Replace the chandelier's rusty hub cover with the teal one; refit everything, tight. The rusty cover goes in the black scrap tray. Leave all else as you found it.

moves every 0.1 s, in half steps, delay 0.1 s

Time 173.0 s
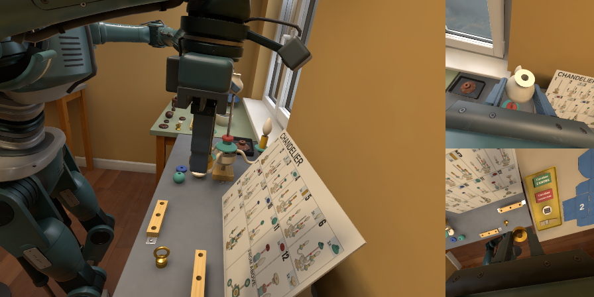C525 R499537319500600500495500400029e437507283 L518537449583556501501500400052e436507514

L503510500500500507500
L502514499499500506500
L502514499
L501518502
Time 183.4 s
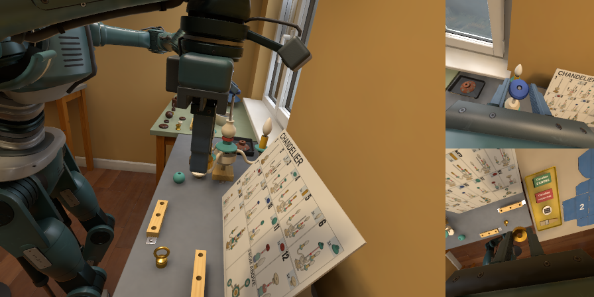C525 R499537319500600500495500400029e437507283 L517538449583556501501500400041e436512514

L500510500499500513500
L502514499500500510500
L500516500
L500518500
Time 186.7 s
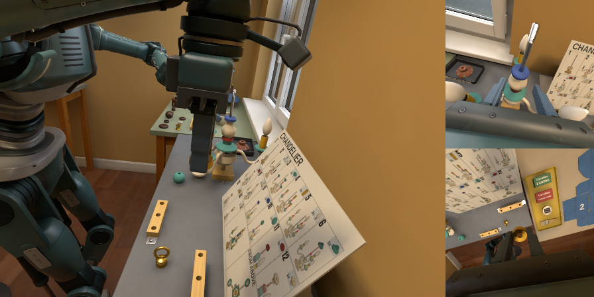C525 R499537319500600500495500400029e437507283 L502565447583556501501500400056e432528516

L428562449
L431566446
L433570445
L444580454
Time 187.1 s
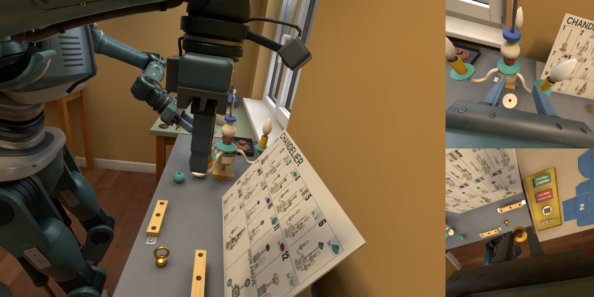C525 R499537319500600500495500400029e437507283 L486578436583556501501500400056e434541508

L460592469
L477598482
L490596493
L499578498
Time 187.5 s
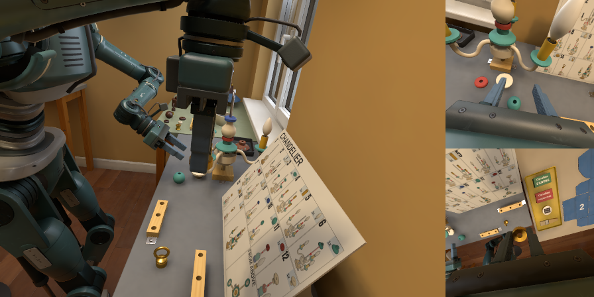C525 R499537319500600500495500400029e437507283 L479598430583556501502500400056e431552502

L500552500
L500528500
hold
L500502500
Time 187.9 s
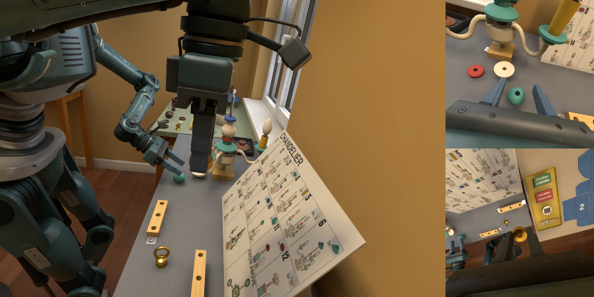C525 R499537319500600500495500400029e437507283 L479607430583556501502500400056e429555500

hold
hold
L500512500
L500526500
L500538500
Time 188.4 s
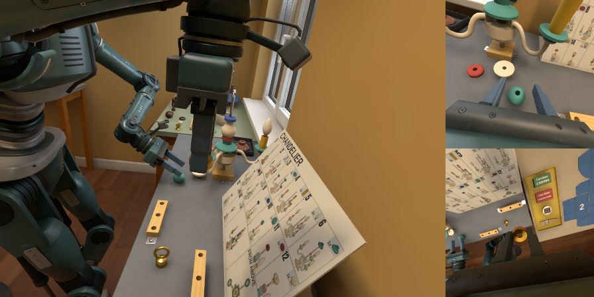C525 R499537319500600500495500400029e437507283 L479609430583556501502500400056e428556500

L500542500
L499534498e499510488
L499524498
L500512500
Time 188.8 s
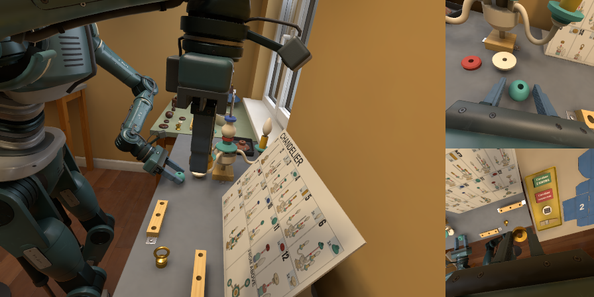C525 R499537319500600500495500400029e437507283 L479617430583556501502500400056e428558498

hold
hold
L500500500500500500460
L500500500500500500460
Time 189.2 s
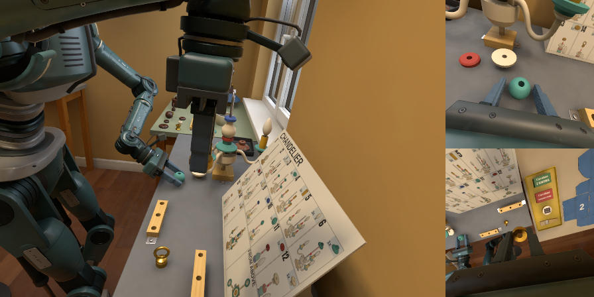C525 R499537319500600500495500400029e437507283 L478618430583556501502500400055e428559498

L500500500500500500460
L500500500500500500460
L500498500500500500490
L501486502500500500490
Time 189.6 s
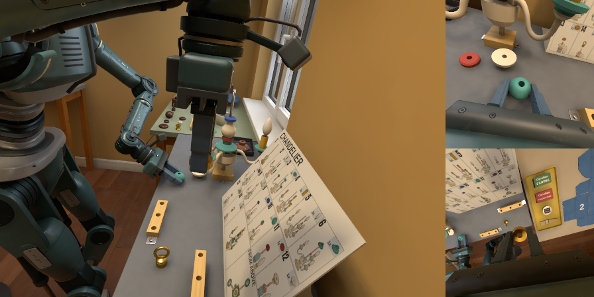C525 R499537319500600500495500400029e437507283 L478618430583556501501500400040e428559498

L501470502500500500490
L500442500
L500418500
L500400500
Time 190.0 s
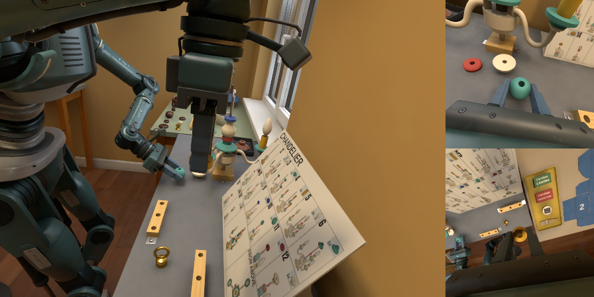C525 R499537319500600500495500400029e437507283 L479609430583556501501500400040e429554501

L500392500
L503388500e525452511
L504388502e527448510
L508388504
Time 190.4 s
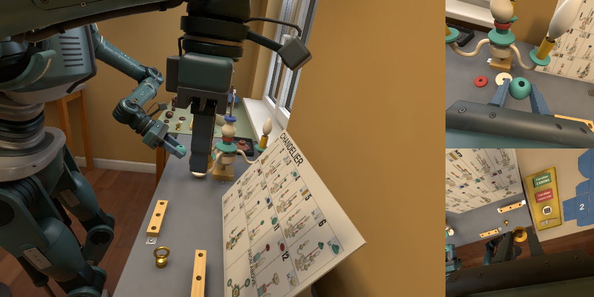C525 R499537319500600500495500400029e437507283 L479586430583556501501500400040e434544504

L511388509
L515388511
L518390511
L521390512
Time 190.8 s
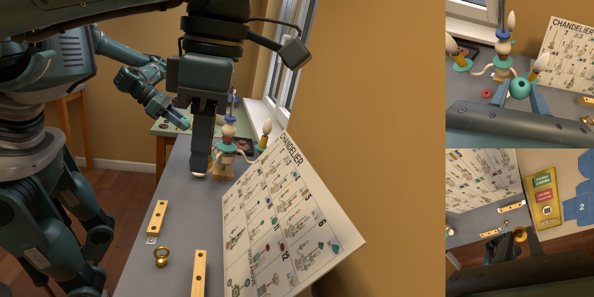C525 R499537319500600500495500400029e437507283 L481562432583556501501500400040e438533506

L525390514
L530394518
L540402521
L558426529
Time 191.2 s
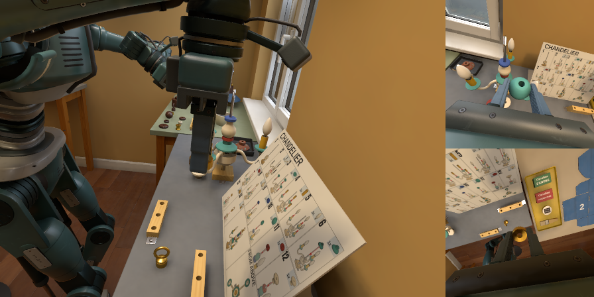C525 R499537319500600500495500400029e437507283 L487539435583556501501500400040e440520508

L576452536
L587480541500500500500
L591496543
L587504541
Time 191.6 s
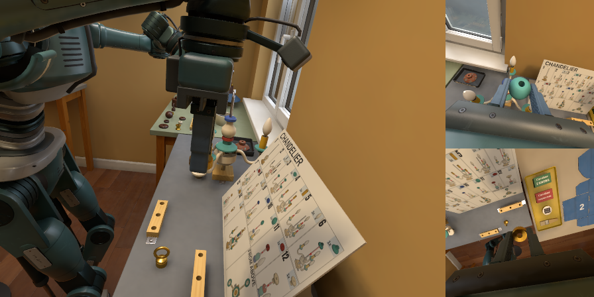C525 R499537319500600500495500400029e437507283 L503530442583556501501500400040e438517512

L576506536
L552512524
L527516513
L510514503
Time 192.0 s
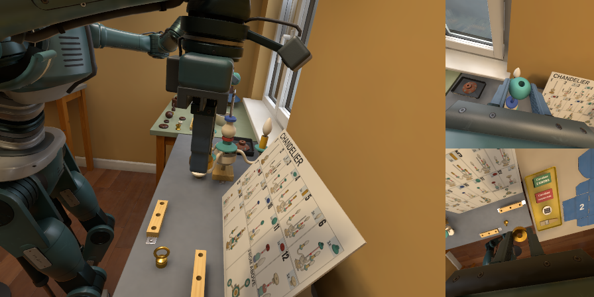C525 R499537319500600500495500400029e437507283 L517532449583556501501500400040e437518513

hold
hold
hold
hold
hold
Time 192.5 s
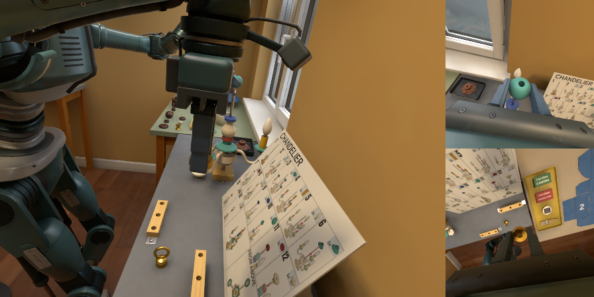C525 R499537319500600500495500400029e437507283 L518533449583556501501500400040e437518512

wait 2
L497506500
L496512498
L497516500
L498516501
L500514500
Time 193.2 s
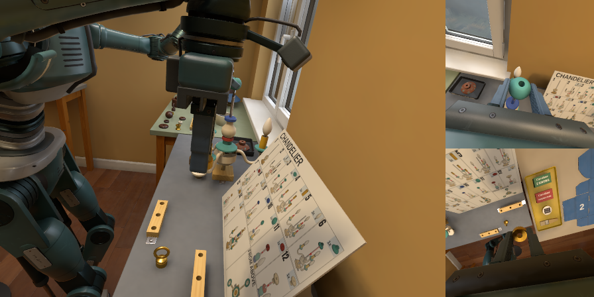C525 R499537319500600500495500400029e437507283 L517535449583556501501500400040e437520513

L500512500
L500508500
hold
hold
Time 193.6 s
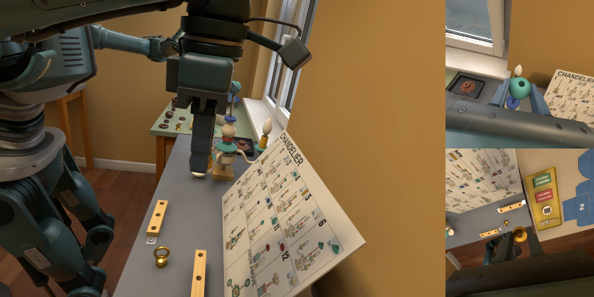C525 R499537319500600500495500400029e437507283 L517538449583556501501500400040e436521513

hold
L500504500501500504500
L502510499500500507500
L502514499
L500516500
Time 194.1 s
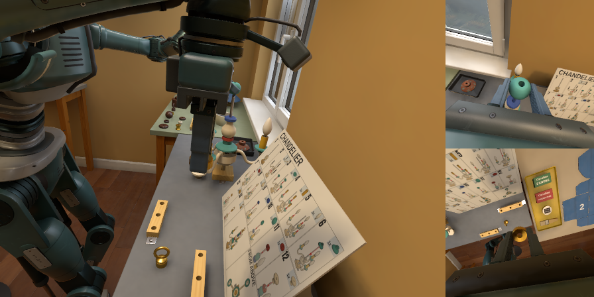C525 R499537319500600500495500400029e437507283 L517539449581558501501500400040e437521512

L500516500
L500516500
hold
hold
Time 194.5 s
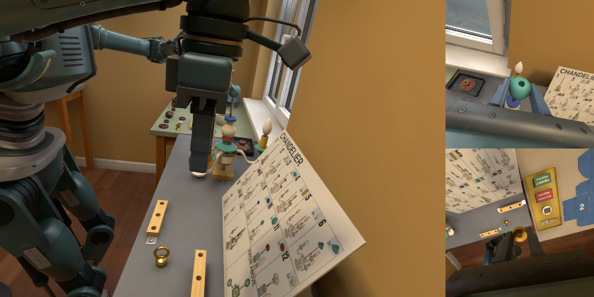C525 R499536319500600500495500400029e437507283 L517541449582557501501500400040e436522512

hold
L500500500
L502490499
L502486499500500503500
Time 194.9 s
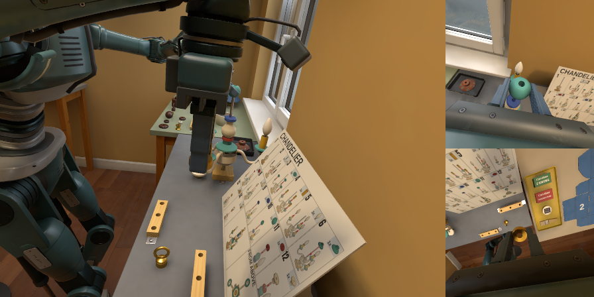C525 R499537319500600500495500400029e437507283 L518540449581559501501500400040e437521512

L502490499
L500504500
L500512500
L500518500
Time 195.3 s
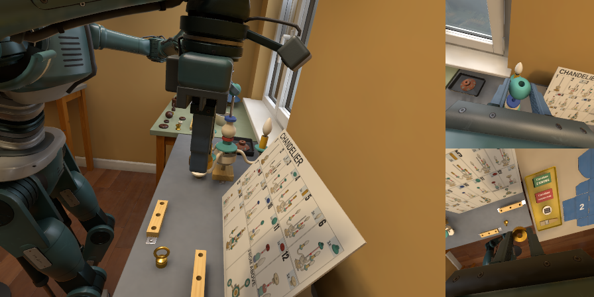C525 R499537319500600500495500400029e437507283 L518541449581559501501500400040e437521512

L502516499
L502510499
hold
hold
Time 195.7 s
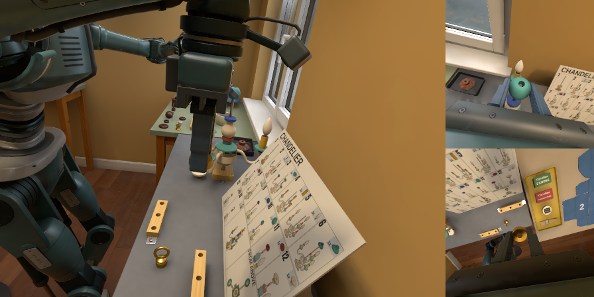C525 R499537319500600500495500400029e437507283 L518542449581559501501500400040e437522512

L500512500500500497500
L499526498500500493500
L500548500
L500562500
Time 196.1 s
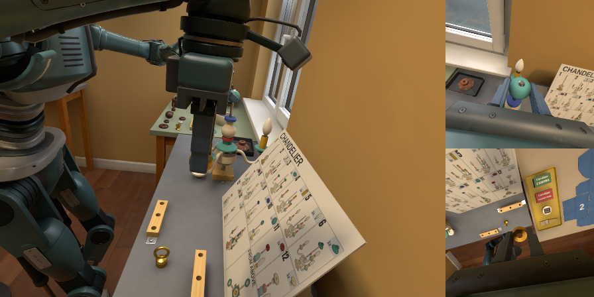C525 R499537319500600500495500400029e437507283 L517548449583556501501500400040e435526513

L500560500
L500544500
L500528500
L500516500
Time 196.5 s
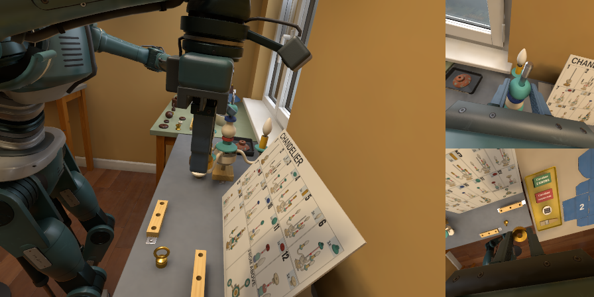C525 R499537319500600500495500400029e437507283 L517558449583556501501500400040e434531513

L500508500
L500504500
hold
hold
L500502500500500500516
